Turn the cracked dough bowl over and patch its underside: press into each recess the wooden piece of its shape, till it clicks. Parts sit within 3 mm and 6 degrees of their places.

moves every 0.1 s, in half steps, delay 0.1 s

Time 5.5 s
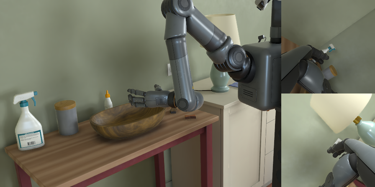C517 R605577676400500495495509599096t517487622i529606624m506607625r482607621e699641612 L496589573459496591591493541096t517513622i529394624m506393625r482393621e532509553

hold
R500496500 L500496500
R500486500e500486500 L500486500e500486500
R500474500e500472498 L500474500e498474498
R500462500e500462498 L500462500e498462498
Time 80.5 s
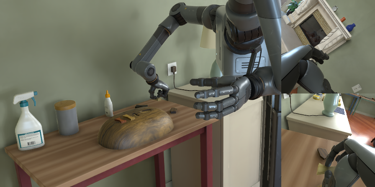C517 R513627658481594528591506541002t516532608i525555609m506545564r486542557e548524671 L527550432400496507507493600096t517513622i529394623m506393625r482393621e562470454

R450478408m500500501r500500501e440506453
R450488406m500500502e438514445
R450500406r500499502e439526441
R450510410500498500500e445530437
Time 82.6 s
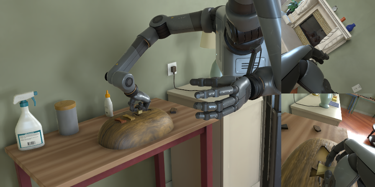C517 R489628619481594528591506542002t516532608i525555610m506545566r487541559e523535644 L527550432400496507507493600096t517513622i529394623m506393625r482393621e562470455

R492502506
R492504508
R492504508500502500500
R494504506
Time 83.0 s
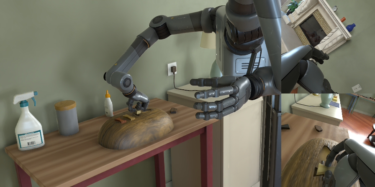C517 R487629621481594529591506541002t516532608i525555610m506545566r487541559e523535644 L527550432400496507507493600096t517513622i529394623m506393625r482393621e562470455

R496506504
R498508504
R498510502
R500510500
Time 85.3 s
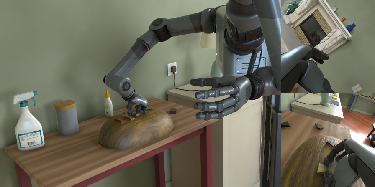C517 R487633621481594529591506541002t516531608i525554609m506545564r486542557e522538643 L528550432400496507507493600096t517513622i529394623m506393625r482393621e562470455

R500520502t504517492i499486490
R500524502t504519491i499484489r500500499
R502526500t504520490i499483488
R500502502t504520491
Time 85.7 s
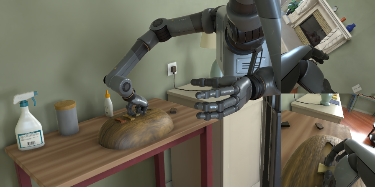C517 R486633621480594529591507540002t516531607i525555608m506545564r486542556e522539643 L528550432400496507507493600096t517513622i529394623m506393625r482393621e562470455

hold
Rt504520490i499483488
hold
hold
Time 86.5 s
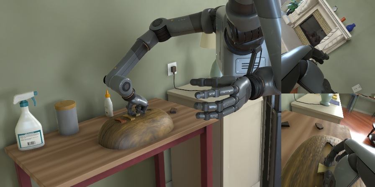C517 R486633621481594529591506540002t516532608i525554609m506545564r486542556e522538643 L527550432400496507507493600096t517513622i529394623m506393625r482393621e562470455

hold
Rt503515493i499486491
Rt501505498i500495497
Rt500499500i500501500
Ri500502500
Rt500498500i500503500
Rt500497500i500503500
Rt500496500i500503500
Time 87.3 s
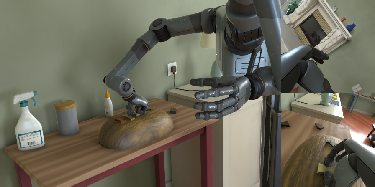C517 R487633621481594529591506541005t516529608i525557609m506545564r486542556e522538643 L527550432400496507507493600096t517513622i529394623m506393625r482393621e562470455

hold
R500496500
R498484502
R498472502t500501500i500502500m500500502r500499502
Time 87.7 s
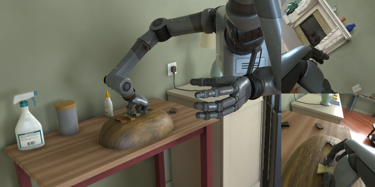C517 R487632621481594528591506541009t516526608i525559609m506545564r486542556e523537644 L527550432400496507507493600096t517513622i529394623m506393625r482393621e562470455

R500478502t500503500i500503500m500500506r500499505e511504519
R502492500500498500500t500504500r500498506e515532519
Rt501503500i500501500m500500506r500499506e519544519
R500500500m500500505r500499505e519546515
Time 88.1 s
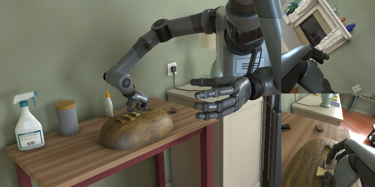C517 R487629622481594528591506541007t517530608i525562609m506544570r487540563e525542647 L528550432400496507507493600096t517513622i529394623m506393625r482393621e562470455

Rm500499504r500500504e521548513
Re520546509
R502500504500498500500t500497500i500504500m500500501e520538509
R505494520500486500500t500491501i501509500m500500501e521514523
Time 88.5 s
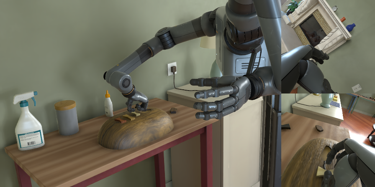C517 R487629622481594528591506542007t517530608i525563609m506544574r487540566e530551650 L527550432400496507507493600096t517513622i529394623m506393625r482393621e562470455

R508488538500474500500t500487500i501514500
R512488551498468498500t500486502i501513502
R513492555498464498500t500491501
R515494557498462498500i500504501
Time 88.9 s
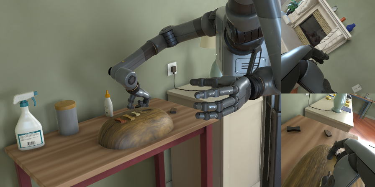C517 R489627631476595522579506561029t517515609i527578611m506544575r487540567e536547659 L527550432400496507507493600096t517513622i529394623m506393625r482393621e562470455

R513492557500464498500
R513492555500464498500
R516494553500464498500
R518496553498464498500
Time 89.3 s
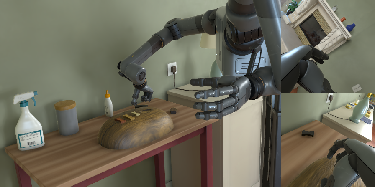C517 R492626643472595514559505580031t517514609i527579611m506544575r487540567e544539668 L527550432400496507507493600096t517513622i529394623m506393625r482393621e562470455

R518498551498464496500
R520500549500464496500
R522502545500464498500
R526506543500464498500
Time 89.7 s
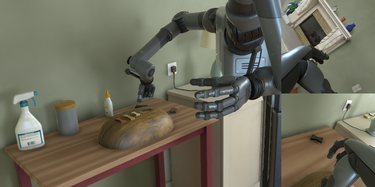C517 R496626653472596506536505593031t517514609i527579611m506544575r487540567e555532675 L527550432400496507507493600096t517513622i529394623m506393625r482393621e562470455

R528508541500464498500
R530510539500462498500
R530512537500462498500
R534516536500464498500
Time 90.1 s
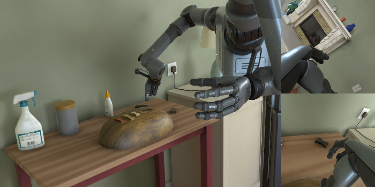C517 R502627661473596499512504599031t517514609i527579611m506544575r487540567e564528679 L527550432400496507507493600096t517513622i529394623m506393625r482393621e562470455

R536518534500464498500
R537518530502464498500
R539520528502464498500
R541522528500464498500
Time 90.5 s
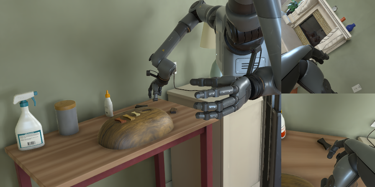C517 R511632668476597492481503598031t517514609i527579611m506544575r487540567e578522681 L527550432400496507507493600096t517513622i529394623m506393625r482393621e562470455

R543524528500464498500
R543524526502464498500
R539522524502466498500
R531518519500474498500
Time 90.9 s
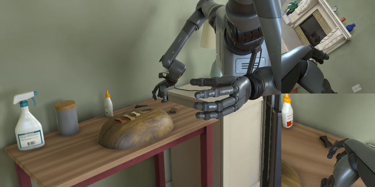C517 R520637673481597487455503589031t517514609i527579611m506544575r487540567e586518682 L528550432400496507507493600096t517513622i529394623m506393625r482393621e562470455

R521512513500482500500
R516510509500486500500
R516510509500486498500e518504501
R518510511500486498500e526506501
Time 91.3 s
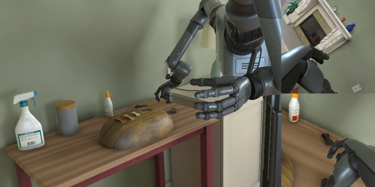C517 R524640675483597485445504583031t517514609i527579611m506544575r487540567e589518681 L527550432400496507507493600096t517513622i529394623m506393625r482393621e562470455

R518510509500488500500e526508501
R512510507500488500500e524510501
R512508507502490500500e526512499
R512506507502490500500e526510499
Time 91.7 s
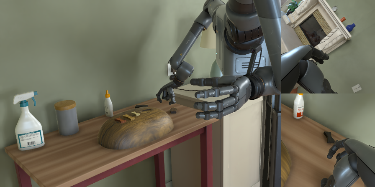C517 R527642677485598484437503578031t517514609i527579611m506544575r487540567e595520682 L528550432400496507507493600096t517513622i529394623m506393625r482393621e562470455

R512506507500490500500e526508499
R512506507500490500500e526510499
R516508509500490500500e530512497
R523512517500480500500e544516496
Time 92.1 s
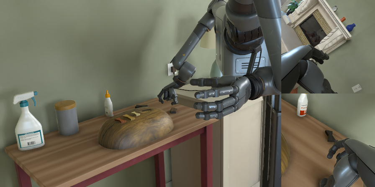C517 R530643678487598483431503573031t517514609i527579611m506544575r487540567e600522681 L527550432400496507507493600096t517513622i529394623m506393625r482393621e562470455

R535518526502470498500e542514496
R539520528502468498500e536510496
R535520522500470500500
R525516515500478500500
